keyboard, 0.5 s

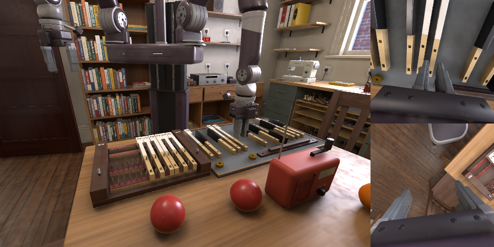R -447 45 661, 0 100 0, 96 0 -27, 94. L 214 279 604, 0 100 0, 92 0 39, 18. Base. Camera 341, 0 36 93, 100 -1 0

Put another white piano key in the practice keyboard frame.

L> f33 w1
